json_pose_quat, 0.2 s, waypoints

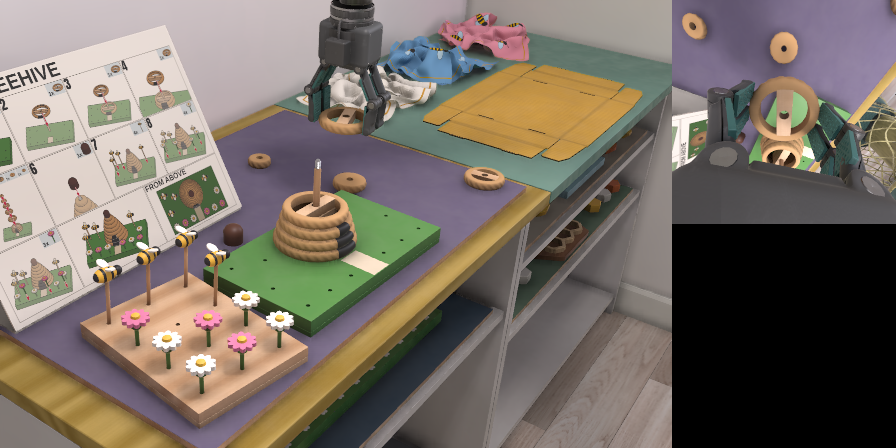R 733 -391 926, 0 0 -100, -99 15 0, 80. Camera 350 752 1414, 28 -83 -49, -94 -35 5
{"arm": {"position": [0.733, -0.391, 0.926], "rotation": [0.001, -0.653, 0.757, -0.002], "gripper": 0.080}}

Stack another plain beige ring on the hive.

{"arm": {"position": [0.725, -0.341, 0.946], "rotation": [-0.003, -0.613, 0.790, 0.000], "gripper": 0.069}}
